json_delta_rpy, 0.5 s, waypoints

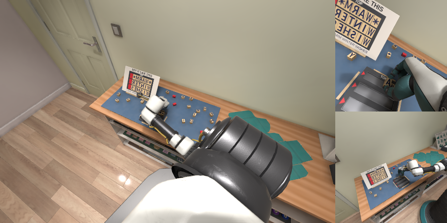R 453 -407 61, 20 6 -98, 30 -95 0, 9, tips 16 29 124, 16 61 125, 6 45 63, -10 42 56, -22 41 51. Base. Head -47 52. Camera 46 -59 726, 41 -45 -79, -73 -68 0

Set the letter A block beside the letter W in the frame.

{"arm": {"position": {"x": 1.5, "y": -0.7, "z": -0.1}, "rotation": {"roll": 0.1, "pitch": 0.0, "yaw": -1.5}, "grip": 0.00, "thumb": {"thumb_x": 2.3, "thumb_y": 17.1, "thumb_z": -5.0}, "index": {"index_x": 2.1, "index_y": -16.2, "index_z": -5.7}, "middle": {"middle_x": 0.0, "middle_y": 0.0, "middle_z": -0.1}, "ring": {"ring_x": 0.1, "ring_y": 1.9, "ring_z": -0.9}, "little": {"little_x": 0.4, "little_y": 0.0, "little_z": -0.1}}}
